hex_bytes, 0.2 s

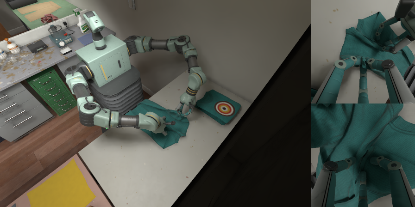R -9 877 503, 22 90 38, -45 44 -78, 40, tips 0 -28 147, 24 14 147, -24 14 147. L 107 812 552, -34 89 -32, -80 -45 -40, 1, tips 0 10 144, 7 -4 143, -7 -4 143. Base. Camera 901, -4 78 62, 100 6 0

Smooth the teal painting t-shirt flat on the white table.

7FB7A98248017EA7BDB77800800800800800800800800800800800800800800800D1C800800800800800800800800800800800800
